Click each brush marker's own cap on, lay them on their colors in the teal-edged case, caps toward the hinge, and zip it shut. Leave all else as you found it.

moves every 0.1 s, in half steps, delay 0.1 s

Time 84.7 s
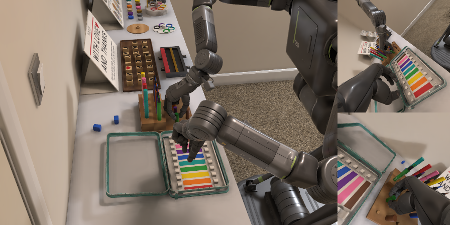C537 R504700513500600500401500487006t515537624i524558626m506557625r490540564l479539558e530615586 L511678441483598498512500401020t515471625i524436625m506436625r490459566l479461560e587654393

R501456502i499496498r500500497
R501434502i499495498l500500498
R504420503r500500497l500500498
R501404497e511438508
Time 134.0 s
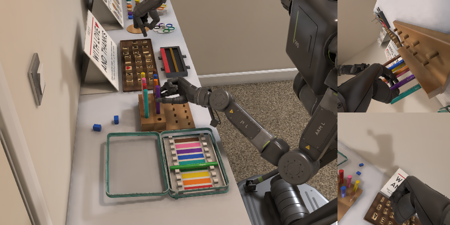C537 R476649568500600500401500487000t521544580i518547624m506544575r490540567l478539560e557592627 L489683515402512487513500401010t515466624i524441626m506441625r490460563l479460557e590692441

L503498496l500500498
Lr500500497l500500498
hold
Lr500499497l500499498
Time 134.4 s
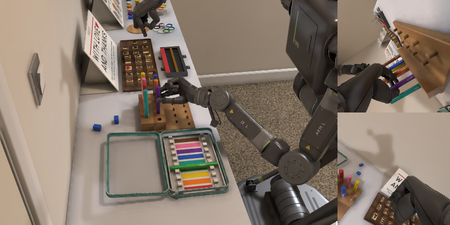C537 R476649568500600500401500487000t521544580i518547624m506544575r490540567l478539560e557592627 L489683515402512487513500401010t515466624i524441625m506442625r490460560l479460554e590692441

hold
L502494499
L502472499r500499499l500499498
L502448499
L501428497
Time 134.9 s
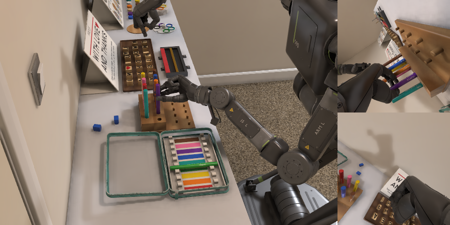C537 R476649568500600500401500487000t521544580i518547624m506544575r490540567l478539560e557592627 L489680515402512487513500401010t515466624i524441625m506442625r490459557l478459551e589691441

L502422495499500498500m500503499r500499499
L508428483502500481500
L514448469505500463500
L520478458508500450500
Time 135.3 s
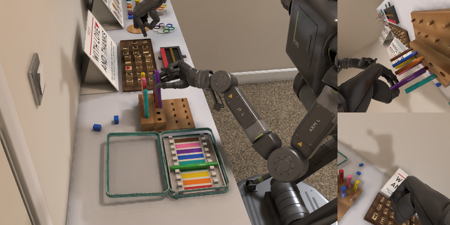C537 R476649568500600500401500487000t521544580i518547624m506544575r490540567l478539560e557592627 L490666513403521487513500401010t515466624i524441625m506441625r490458556l478459551e580686437

L522502452509500443500
L521514450507500439500
L519516451509500438500
L517520452509500438500
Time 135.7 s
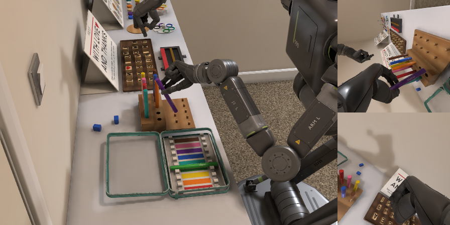C537 R476649568500600500401500487000t521544580i518547624m506544575r490540567l478539560e557592627 L494668504419557489513499401010t515466624i524441625m506441625r490458556l478459551e572677430

L517520452509500438500
L516522449509500438500
L516526449508500437500e485480492
L517536448509500438500e492486493
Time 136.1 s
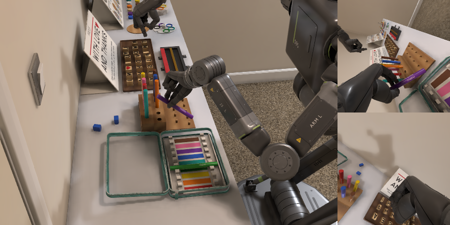C537 R476649568500600500401500487000t521544580i518547624m506544575r490540567l478539560e557592627 L498674495446584493513500401010t515466624i524441625m506441625r490458556l478459551e568671424

L520544444508500441500e498490490
L521560441506500446500
L520570444506500455500
L518572454505500464500
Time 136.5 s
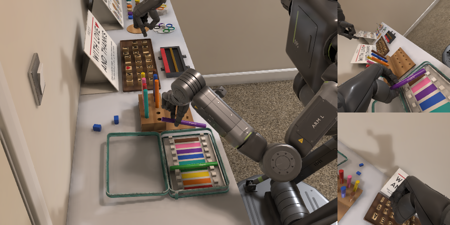C537 R476649568500600500401500487000t521544580i518547624m506544575r490540567l478539560e557592627 L504686483488599498512500401010t515466624i524441625m506441625r490458556l478459551e568669422

L514558465504498476500
L510534480501500488500
L505512491498500496500
hold
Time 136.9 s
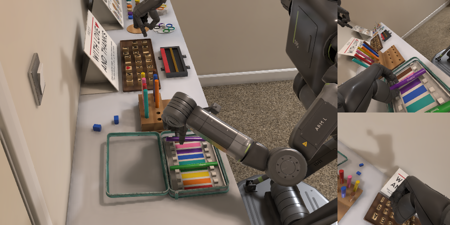C537 R476649568500600500401500487000t521544580i518547624m506544575r490540567l478539560e557592627 L507696477503600501512500401010t515466624i524441625m506441625r490458556l478459551e571671421

hold
hold
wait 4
L502512499502498495500
L502526499503496492500
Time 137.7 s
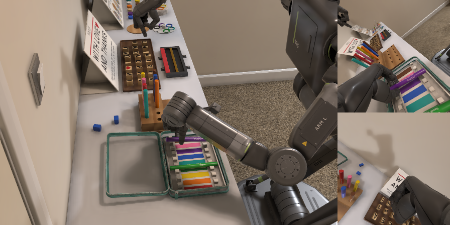C537 R476649568500600500401500487000t521544580i518547624m506544575r490540567l478539560e557592627 L506696477503600500513499401010t515466624i524441625m506441625r490458556l478459551e570671421

L502532499503498492500
L502528499502500495500t500493498i500503499
L502526499500500496500t500498500i500501500m500501500
L502524499500498496500t500501500i500499500m500499500
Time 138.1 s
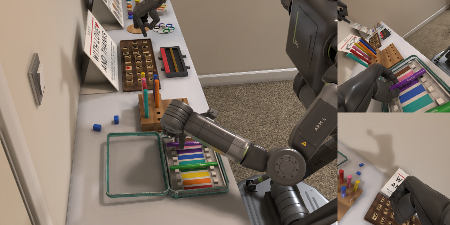C537 R476649568500600500401500487000t521544580i518547624m506544575r490540567l478539560e557592627 L507702477508600502514500401010t515466624i524441625m506441625r490458556l478459551e571672422

L500514500t500501500i500499500m500499500
Lt500502500i500498500m500498500
L502500499
L502498499
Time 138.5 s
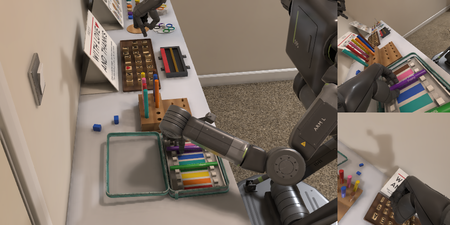C537 R476649568500600500401500487000t521544580i518547624m506544575r490540567l478539560e557592627 L506706477510599502515500401014t515468625i524440626m506440625r490458556l478459551e571673423

Li500499500m500499500r500502503l500501501
L502480499r500502506l501502505
L502452499m500499500r500500505l500501504
L501430511499500512500t500502500i500497500m500497500r500500503l500500504
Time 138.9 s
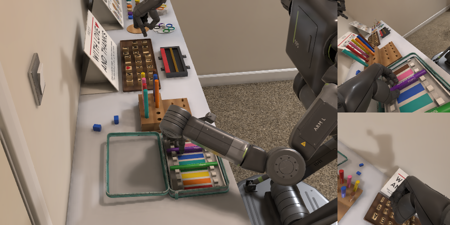C537 R476649568500600500401500487000t521544580i518547624m506544575r490540567l478539560e557592627 L507705477510599502515500401016t515469625i524438626m506438625r490459559l478460553e571672423

L502428532496500529500r500500502l500501504
L502438552493502545500i500498500r500500502l501501504
L503456563493502556500r500500502
L502468565493500561500r500500502
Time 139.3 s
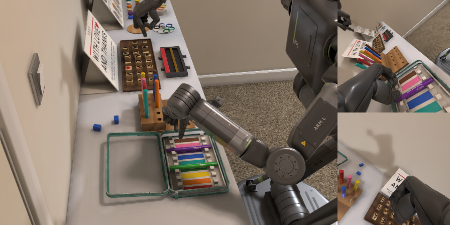C537 R476649568500600500401500487000t521544580i518547624m506544575r490540567l478539560e557592627 L506691483492600499514500401020t514471625i524436626m506436625r490459563l478461558e570671422

L502472565491500562500
L502472565492502563500r500500502
L502474565492502563500
L501476564491502562500
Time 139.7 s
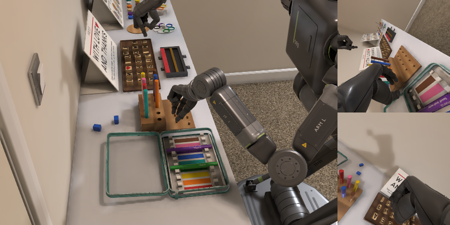C537 R476649568500600500401500487000t521544580i518547624m506544575r490540567l478539560e557592627 L504686494456590494514500401021t515471625i524436626m506435625r490459565l479461559e574676424

L499476564491500562500e527540543
L497478565492500563500e532544549
L496480566492500563500e537544551
L486494564492500563500e543542553
